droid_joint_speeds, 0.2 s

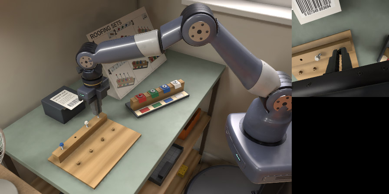R joints 8 58 46 0 76 29, 664 -86 75, 0 0 -100, -60 -80 0, 9. Torso joints 455. Base. Camera 554 616 672, -8 -79 -61, -100 9 1

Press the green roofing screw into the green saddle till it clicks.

[0.00, 0.00, 0.00, 0.00, 0.00, 0.00, 1.00, 0.000, 0.000, 0.000, 0.00]
